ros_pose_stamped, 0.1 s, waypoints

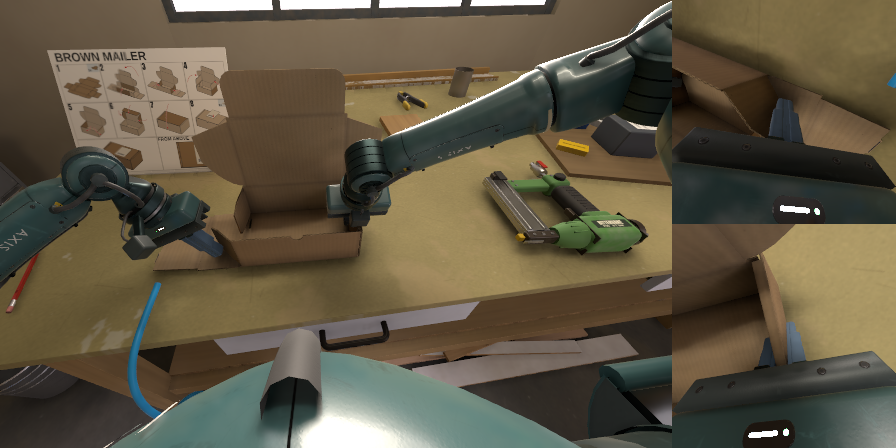R 500 -90 23, 42 1 -91, -2 -100 -2, 9. L 441 182 34, 7 -41 -91, 2 91 -41, 0. Base. Head -7 46. Camera 109 -10 416, 69 -8 -72, -12 -99 0
right_pose: {position: {x: 0.5003, y: -0.0900, z: 0.0233}, orientation: {x: -0.977, y: 0.009, z: -0.215, w: 0.006}}
right_gripper: {position: 0.0091}
left_pose: {position: {x: 0.4410, y: 0.1824, z: 0.0336}, orientation: {x: 0.004, y: 0.977, z: -0.209, w: 0.039}}
left_gripper: {position: 0.0000}
base: {forward: 0.0000, left: 0.0000, turn_left: 0.000}
head: {pan: -0.120, tilt: 0.798}

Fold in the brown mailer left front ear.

right_pose: {position: {x: 0.5006, y: -0.0887, z: 0.0227}, orientation: {x: -0.975, y: 0.007, z: -0.221, w: 0.008}}
right_gripper: {position: 0.0000}
left_pose: {position: {x: 0.4584, y: 0.1552, z: 0.0340}, orientation: {x: 0.004, y: 0.978, z: -0.208, w: 0.035}}
base: {forward: -0.0003, left: 0.0000, turn_left: 0.000}
head: {pan: -0.109, tilt: 0.794}
